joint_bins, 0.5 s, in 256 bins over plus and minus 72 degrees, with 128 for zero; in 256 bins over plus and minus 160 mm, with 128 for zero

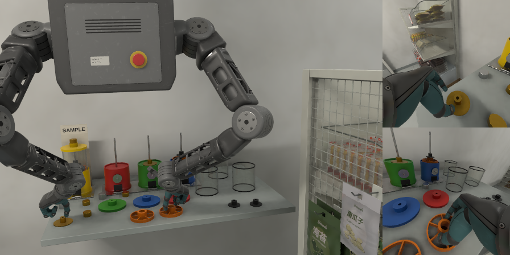R joints -37 28 -44 105 -60 -59 137, 184 -149 31, 30 28 -91, 68 -74 0, 25, tips 15 19 124, 15 75 125, 7 43 74, -10 40 66. L joints -54 13 -20 111 -62 -59 145, 150 264 47, 40 -7 -91, -17 -98 0, 23, tips 16 -20 124, 15 -73 125, 7 -44 74, -10 -40 66. Torso joints 576. Base. Camera -1067 -79 572, 97 -12 -19, -13 -99 -3

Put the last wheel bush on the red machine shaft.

128 127 128 127 128 129 129 47 128 132 128 128 122 127 128 128 128 128 128 128 128 128 128 128 128 128 128 62 128 128 128 128 128 128 128 128 128 128 128 128 128 128 128 128
